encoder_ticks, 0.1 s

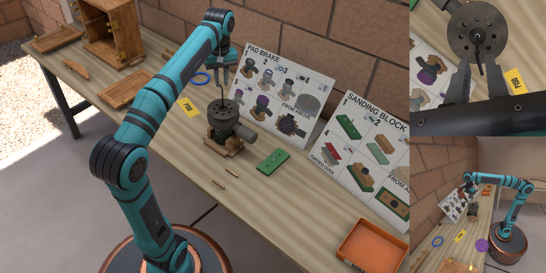R joints -7 -11 94 -3 101 -42, 512 43 306, -5 -6 -100, -75 66 0, 20. Base. Camera -327 -559 1084, 54 45 -71, 60 -80 -5
1968,1919,3112,2010,3199,1567,20,0,0,2048

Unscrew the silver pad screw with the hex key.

1970,1914,3129,2014,3183,1555,20,0,0,2048
